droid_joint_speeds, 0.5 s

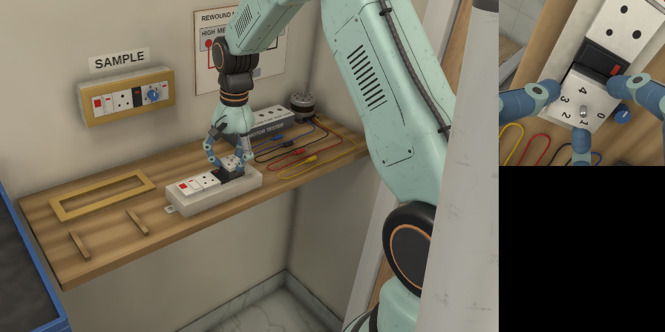R joints 22 31 97 4 44 -10, 468 -199 922, 0 0 -100, 97 -26 0, 44, tips 0 -28 145, 28 15 146, -27 15 146. Torso joints 278. Base. Camera -56 456 1470, 49 -67 -56, -79 -61 5

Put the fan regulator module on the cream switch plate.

[0.00, 0.03, 0.00, 0.00, -0.03, 0.00, 0.79, 0.000, 0.000, 0.000, 0.000, 0.000, 0.000, 0.000, 0.000, 0.000, 0.000, 0.000, 0.000, 0.000]
